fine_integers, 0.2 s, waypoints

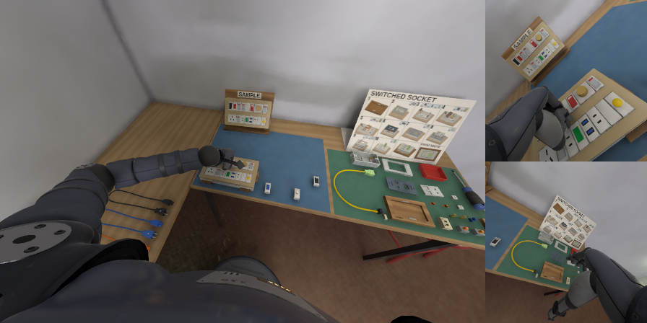R 359 -471 352, 0 0 -100, 97 -25 0, 96, tips 15 -12 123, 21 106 124, 4 106 125, -13 107 122, -28 104 102. L 524 171 49, 1 0 -100, -99 12 -1, 0, tips 21 -44 80, 17 -46 124, 6 -43 75, -10 -40 67, -22 -39 60. Base. Camera 121 16 655, 59 14 -80, 23 -97 0
35923,-47073,35178,24779,19283,22,9600,1495,-1204,12306,2111,10565,12424,395,10633,12532,-1254,10668,12163,-2815,10436,10223,52384,17093,4919,-20868,23425,-125,0,2128,-4417,8015,1744,-4632,12401,579,-4340,7475,-1006,-3973,6668,-2234,-3896,5960,0,0,0

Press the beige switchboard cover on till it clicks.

35991,-47060,35167,24783,19284,13,9600,1492,-1200,12307,2112,10562,12425,393,10631,12533,-1256,10666,12164,-2816,10434,10224,52214,17152,3459,-20909,23460,12,0,2128,-4428,7979,1674,-4900,12475,577,-4340,7465,-1008,-3973,6657,-2231,-3897,5951,-2,0,0
